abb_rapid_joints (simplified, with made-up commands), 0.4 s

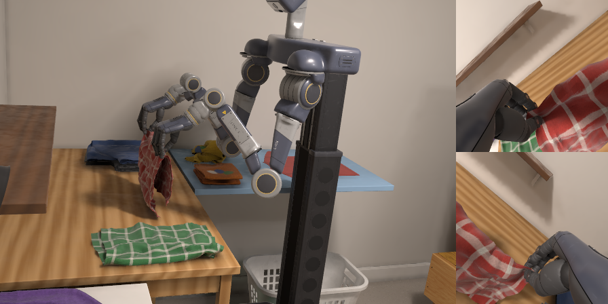R joints 16 17 -19 123 5 -90 2, 482 -179 1041, 21 1 -98, 97 8 21, 0, tips 15 43 122, 20 56 126, 5 53 125, -13 47 122, -27 50 109. L joints 21 24 -47 121 -3 -92 26, 478 101 1041, 21 -1 -98, -98 5 -21, 0, tips 20 -44 123, 23 -57 127, 4 -46 122, -13 -47 122, -28 -49 109. Torso joints 654. Base. Camera 751 1622 1493, -30 -92 -27, -96 28 9
T_ROB_R: MoveAbsJ [16.0,17.1,-18.9,122.7,5.3,-89.5,2.5], v10, fine, tool0;
T_ROB_R: g_MoveTo 0.0;
T_ROB_R: Set_thumb [15.2,43.2,122.2];
T_ROB_R: Set_index [19.9,55.7,126.1];
T_ROB_R: Set_middle [4.5,53.4,125.3];
T_ROB_R: Set_ring [-12.6,46.7,121.9];
T_ROB_R: Set_little [-27.2,49.5,109.1];
T_ROB_L: MoveAbsJ [20.7,24.3,-46.6,120.6,-3.2,-92.4,26.1], v10, fine, tool0;
T_ROB_L: g_MoveTo 0.0;
T_ROB_L: Set_thumb [20.2,-44.0,122.8];
T_ROB_L: Set_index [22.7,-57.0,126.6];
T_ROB_L: Set_middle [4.3,-46.0,122.3];
T_ROB_L: Set_ring [-12.6,-46.6,121.9];
T_ROB_L: Set_little [-27.7,-48.6,109.2];
Set_torso [653.8];
Set_base [0.0,0.0,0.0];

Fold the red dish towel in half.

T_ROB_R: MoveAbsJ [15.8,16.5,-18.9,119.2,5.2,-87.3,2.1], v60, fine, tool0;
T_ROB_R: Set_thumb [18.8,69.0,109.0];
T_ROB_R: Set_index [19.6,34.4,116.7];
T_ROB_R: Set_middle [5.0,44.1,120.7];
T_ROB_R: Set_ring [-12.6,46.6,121.9];
T_ROB_R: Set_little [-27.1,49.5,109.1];
T_ROB_L: MoveAbsJ [20.9,23.4,-46.3,117.3,-2.6,-90.0,25.7], v60, fine, tool0;
T_ROB_L: Set_thumb [19.0,-70.9,108.5];
T_ROB_L: Set_index [19.3,-34.7,116.4];
T_ROB_L: Set_middle [4.6,-43.5,120.7];
T_ROB_L: Set_ring [-12.6,-46.6,122.0];
T_ROB_L: Set_little [-27.6,-48.6,109.2];
Set_base [-0.1,0.0,0.0];
